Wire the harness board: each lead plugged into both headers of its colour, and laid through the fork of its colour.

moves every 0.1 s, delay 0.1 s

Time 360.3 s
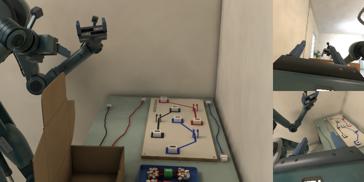C518 R441557513529546584596491472078e373586447 L459537578504440420401511487084e393611617

R516504505485500503500e528470488 L515472536475509496500
R516504505485500503500e531474494 L515472536474508496496
R516503504485500504500 L514475535474505496500e520488489
R516503503486500504500 L512478532475502496500e515492497
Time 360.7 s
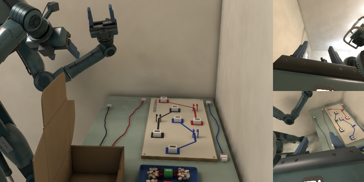C518 R447559515526565571596490474072e385573441 L466526593490415448401514496071e404605608

R514503503488500503500 L510482528478499497500e511494498
R511503503490499502497 L508486522481497498500e508494496
R508501502492499501500 L506491516486497499500e505496496
R506500502494500501500 L503494511490497499500e503498497
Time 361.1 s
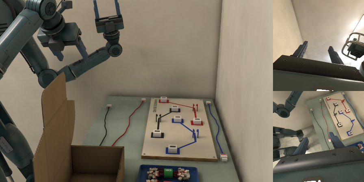C518 R453560516522577559597490477069e398567443 L470519604487404475402516489071e409602607

L502497506494498499500e502499499
hold
L500500500
R500501500
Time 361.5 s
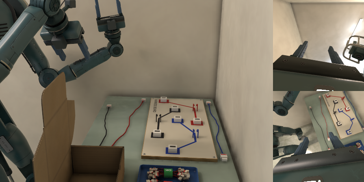C518 R454560517522580556597489477069e402565444 L470518606487402482402516486071e410602606

hold
R500500500 B495501496
B484504486
B473506477
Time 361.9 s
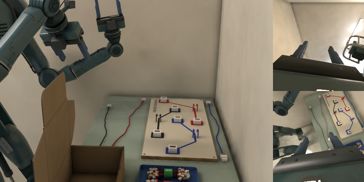C518 R453561516522580556597489476069e401565444 L470518606487402482402516487071e410602606

B472506476
B483504485
hold
hold
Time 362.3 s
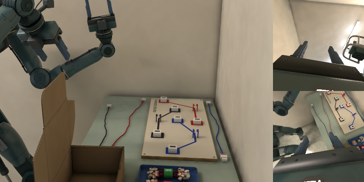C518 R440560513526579555595489471069e384565444 L462517602485403483402516492071e402602605

hold
hold
hold
hold
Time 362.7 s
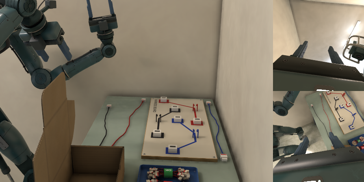C518 R441560513526580555595489471069e385565444 L463518602486403483402516492071e403602605

hold
hold
R501502500499500500497 L501504503498501501496
R503505501497500501495 L503509506495502501492e497502501
R505509501495500502500 L506517510490504502500e495503501
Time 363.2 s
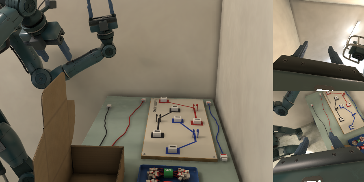C518 R441561513526580555595489471066e385565445 L463518602486402484401516493067e402602605

R508513501494499502497 L509523515486505504497e494503499
R510517502492499502500 L512531520482507505500e493503497
R511520502489499503500 L514537525478509506497e493503496
R513521503488499503500e517495508 L516541527475510506500e495503498
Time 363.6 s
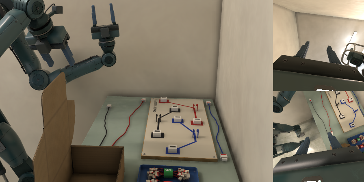C518 R444566514523585547596489473061e389565447 L467527608490401503400510498060e400603605

R513522502488499503495e515490505 L516542526474509506500e496503501
R513523502488499504500e514488505 L516540523474508506500e497501500
R512521502488500503500e514488506 L514535519476507506500e498500498
R508513501492500502500e509492504 L508521511484504504500e500501505
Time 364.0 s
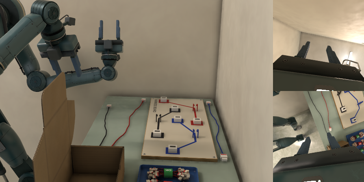C518 R450575515518593532597490477056e395562450 L473544619502408539400502509057e398604605

L503508504494502502497e502503515
L500500501499500500500e504503521
R500500500500500500497 L500500501e506501522
R504506500497500501500 L503508503492501502500e504499506
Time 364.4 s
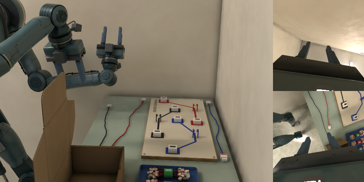C518 R451579515516595525597490478056e398560451 L475550621507414551401500513054e399605610

R509515501492499502500 L507520506482502504496e500497484
R513521502489499503497e516493511 L510527504475503506500e498495469
R514523503488499503494e517488511 L511527503473503506500e500493469
R514522502488499503500e517490513 L509526502472502506500e502492477
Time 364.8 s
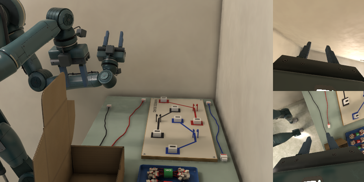C518 R454582516514597518597490479050e402559454 L477555623511424564401498515050e399604606

R513522502488499504497e517493516 L509526502472501507495e505492485
R513521502488499504500e518491516 L509525500473502507500e506492489
R513521502487499503500e518489517 L509526500472502506500e507492491
R513521502488499503500e517492519 L509527500472502506500e509492493
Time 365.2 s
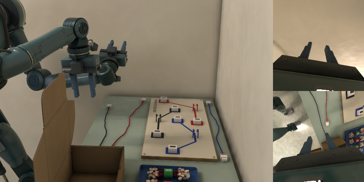C518 R460593516508600499598492483044e409555460 L482567624520461590402495520045e401601599

R513521502488499503500 L511529500472502506500e511492496
R513521503488499503500e516498524 L513533501473502507500e512491499
R513521503488499503500e516494525 L515536502473501507500e513490499
R513520502488499503500e516495526 L517539503472501506500e513489496
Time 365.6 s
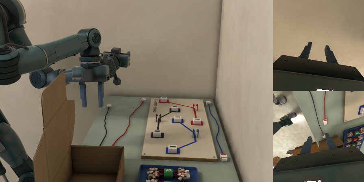C518 R465601517504598483599494485044e417553469 L486578623524496597403496524045e405597597

R513521502488499503500 L519543502472501506500e515489500
R513521502488499504500 L520545503472501506500e516488503
R513521503488499504500 L521545504472501507500e516486503
R513520503488499503500 L521545503472501506500
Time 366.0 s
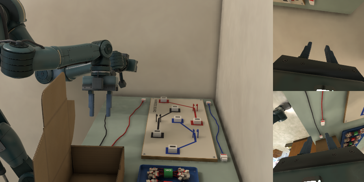C518 R471611518499593464599496488044e423553481 L494597625524540588404497528045e411592597

R512520502489499503500 L521543502474501506500
R511517501490499503500 L518537501477501505500
R509514502491499502500 L515531501480501504500
R506509502494499501500 L510522500485501503500
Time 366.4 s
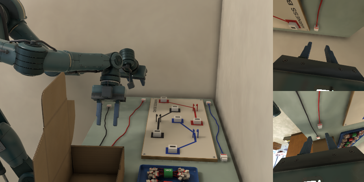C518 R477619519495586449599499489044e426555496 L503615626520571567404499530045e418586598

R504506501496499501500 L507514500490501502500
R503504500 L504507500495500501500
hold
hold
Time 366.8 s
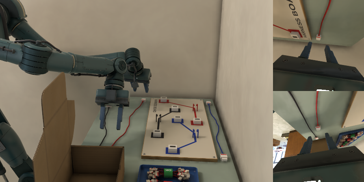C518 R479621519494582443600500490044e427557503 L506622626517582555405500530045e422583601

L500500500
hold
hold
R500504498500502500494 L501503502500503500496
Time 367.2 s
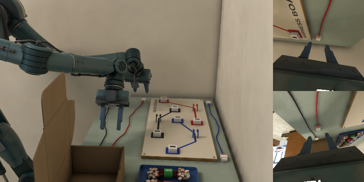C518 R479622519494582443600500490044e427557503 L506622626517582555405500530045e422582601

R500509497500504500490 L501508503500505500494
R500516495500507500500 L502515506500508500500
R500521494500509500500 L502520507500509500500
R500522493500507500500 L503520508500508500500
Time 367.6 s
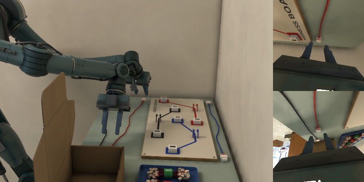C518 R479626518490582444599500483034e426559505 L507626628522582553408500538039e421585602

R500520493499504500500 L503518508500505500500
R499517492 L503515507
R498514493500501500500 L502513506500501500497
R499509494 L502509504
